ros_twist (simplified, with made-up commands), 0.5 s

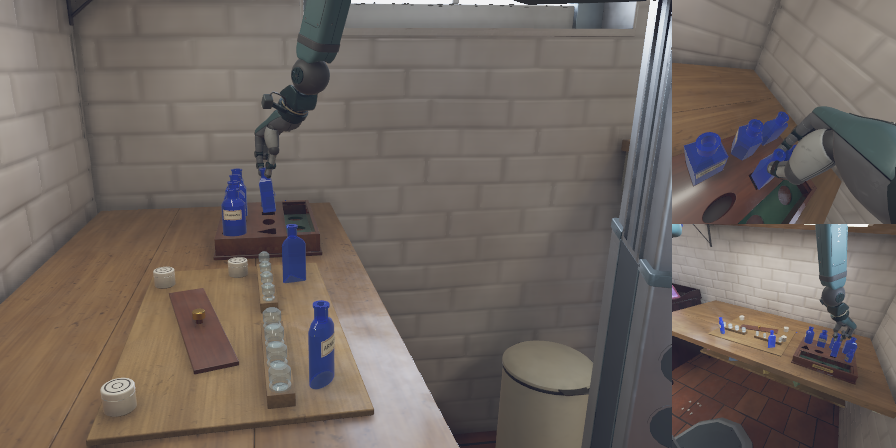R 634 -251 939, 11 14 -98, 78 -63 0, 6, tips 15 30 125, 16 60 126, 7 44 72. Camera 145 840 1159, 28 -92 -28, -96 -29 0

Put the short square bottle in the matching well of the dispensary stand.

twist: {linear: {x: 0.006, y: 0.000, z: -0.017}, angular: {x: 0.00, y: 0.00, z: 0.00}}
gripper: {position: 0.004}
thumb: {thumb_x: 0.000, thumb_y: 0.000, thumb_z: 0.000}
index: {index_x: 0.000, index_y: 0.000, index_z: 0.000}
middle: {middle_x: 0.000, middle_y: 0.000, middle_z: 0.000}
